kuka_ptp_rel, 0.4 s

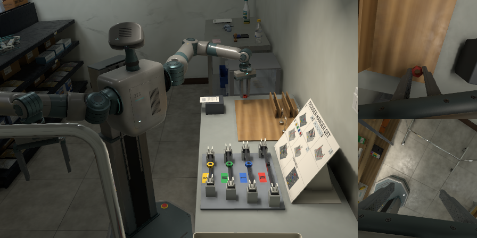R joints 61 124 -43 128 -64 97 -135, 219 -565 284, 0 0 -100, -54 -84 0, 128. L joints 87 123 -94 106 90 -83 -49, 172 749 65, 1 0 -100, -52 -86 -1, 30. Torso joints 692. Base. Camera 1255 -946 974, -62 63 -47, 74 67 -8

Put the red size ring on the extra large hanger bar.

R: PTP_REL {A1 -0.03, A2 -0.05, A3 0.12, A4 -0.02, A5 0.04, A6 0.08, A7 0.06}
L: PTP_REL {A1 -1.25, A2 -4.10, A3 10.12, A4 7.35, A5 3.50, A6 -8.25, A7 12.38}
L: GRIP(19.3)
